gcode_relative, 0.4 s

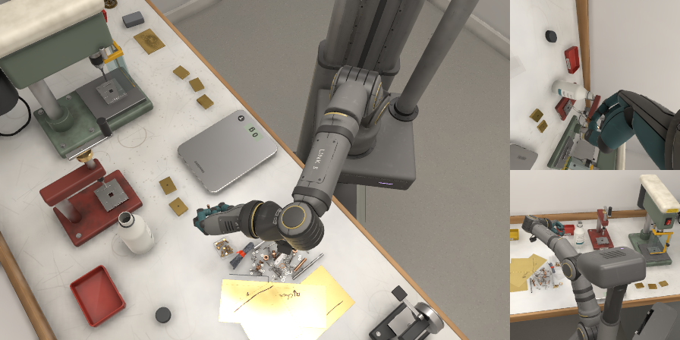R 442 -328 201, -64 -44 -63, 52 -85 7, 0, tips 15 33 90, 16 45 92, 6 38 53. Camera 746 -218 953, -47 -4 -88, -12 99 2

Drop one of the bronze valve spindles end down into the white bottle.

G91 G1 X9.0 Y-69.8 Z15.5 A-7.2 B11.5 C8.6 S0.0
